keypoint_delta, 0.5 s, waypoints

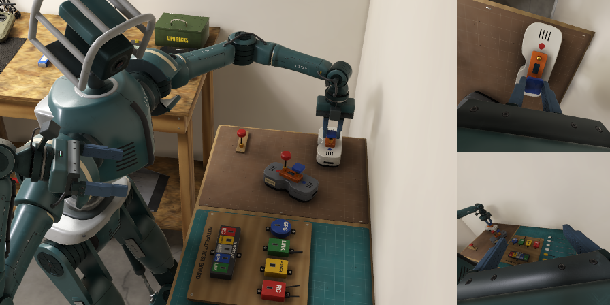R -199 701 850, 94 29 19, 22 -8 -97, 110. L 327 1070 1489, 0 100 -1, 99 -1 -15, 30. Base. Camera 1162, 1 61 79, 100 -1 0

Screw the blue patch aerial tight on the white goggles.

R500500500 L500507499491499493509499511 B500500500
